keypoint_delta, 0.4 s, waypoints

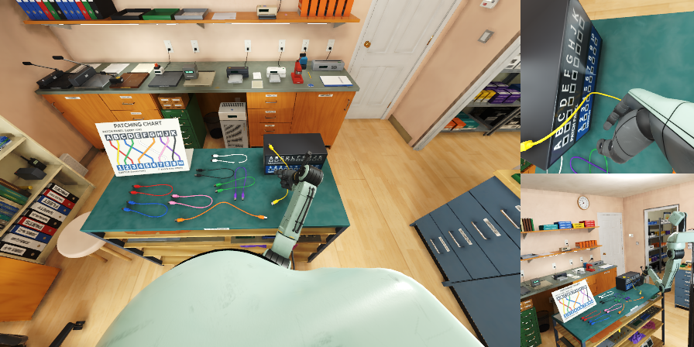R 94 701 540, -72 40 57, 52 86 4, 10, tips 19 36 148, 21 77 151, 8 52 89, -13 48 80. Base. Head -31 52. Camera 1676, 0 79 62, 100 0 0

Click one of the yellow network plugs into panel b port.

R485435531517552484540541497t500499500i501501500m500500500r500500500 B500500500
